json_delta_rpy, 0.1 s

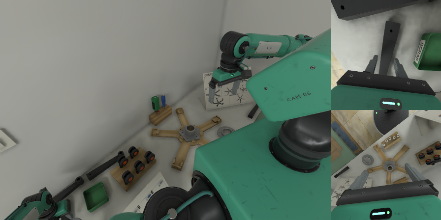R 382 -141 468, 0 -1 -100, 0 100 -1, 110. L 398 655 38, 0 1 -100, 6 -100 -1, 48. Base. Camera -3 282 852, 70 -29 -65, -42 -90 -5

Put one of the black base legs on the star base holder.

{"left": {"position": {"x": 0.1, "y": 0.1, "z": -4.8}}}
